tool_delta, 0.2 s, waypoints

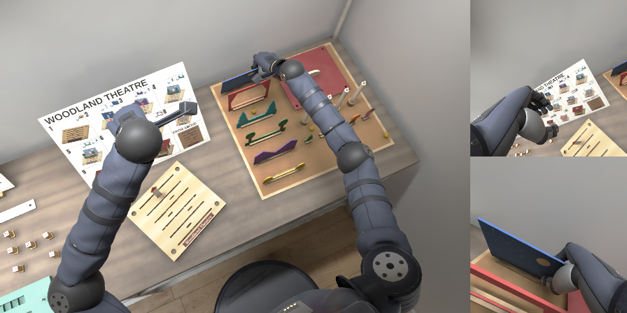R 70 1022 667, -22 97 6, -38 -14 92, 2, tips 14 35 125, 23 50 126, 6 53 125, -10 42 56, -22 42 51. L -201 698 300, 0 100 0, 56 0 -83, 30, tips 15 -24 124, 21 -69 126, 4 -69 125, -12 -70 122, -27 -72 109. Base. Camera 1083, 0 94 33, 100 0 0

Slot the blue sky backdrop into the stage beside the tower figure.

R500499501500500500508t501496499i500510500m500506500r500500501l501499501 L500501499500500500499t500500500i500500500m500500500r500500500l500500500 B500500500
